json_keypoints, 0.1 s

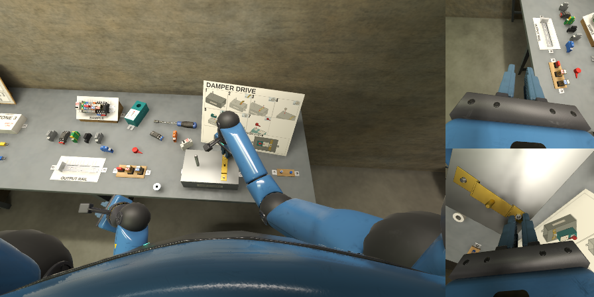R 507 -38 97, -1 0 -100, 75 66 0, 14. L 260 376 204, 26 72 -64, 94 -34 -1, 22. Base. Camera 96 -3 880, 49 -2 -87, -4 -100 0
{"right": {"points": [508.4, -38.9, 216.5, 494.6, -49.5, 96.6, 520.2, -27.2, 96.5]}, "left": {"points": [229.4, 289.7, 281.2, 279.8, 369.4, 204.0, 240.6, 383.5, 204.3]}, "base": [0.0, 0.0, 0.000]}

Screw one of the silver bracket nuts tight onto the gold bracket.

{"right": {"points": [509.7, -35.5, 216.3, 503.9, -51.4, 96.2, 515.3, -19.4, 96.3]}, "left": {"points": [229.2, 289.7, 281.2, 279.6, 369.4, 204.1, 240.5, 383.5, 204.3]}}
